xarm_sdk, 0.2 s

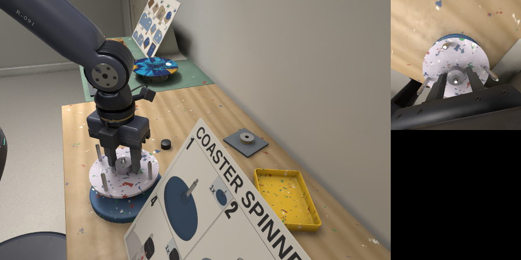R 444 -139 95, 0 0 -100, 76 -65 0, 47. Base. Camera 408 -563 496, 34 72 -60, 92 -39 6
arm.set_servo_cartesian([444.0, -139.4, 95.4, -179.8, 0.1, 49.6])
arm.set_gripper_position(363)
base.move(0.0, 0.0, 0.0)

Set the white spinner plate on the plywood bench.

arm.set_servo_cartesian([443.4, -140.0, 91.3, -179.9, 0.0, 49.7])
